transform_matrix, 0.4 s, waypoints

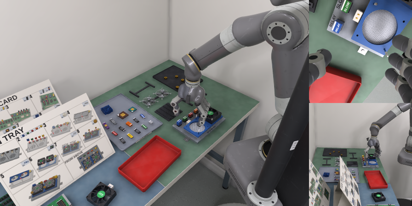R 397 214 122, 2 1 -100, -60 -80 -2, 90, tips 0 -58 176, 30 56 178, 0 55 178, -30 55 178. Base. Camera -386 576 885, 75 -19 -63, -27 -96 -3
matrix: 0.800 -0.600 0.016 0.397 -0.600 -0.800 0.011 0.214 0.006 -0.019 -1.000 0.122; gripper: 0.090; thumb: 0.000 -0.058 0.176; index: 0.030 0.056 0.178; middle: 0.000 0.055 0.178; ring: -0.030 0.055 0.178
base: 0.000 0.000 0.000

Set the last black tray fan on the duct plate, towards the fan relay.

matrix: 0.970 -0.242 0.004 0.344 -0.242 -0.970 0.001 0.344 0.003 -0.002 -1.000 0.121; thumb: 0.000 -0.057 0.176; middle: 0.000 0.056 0.178
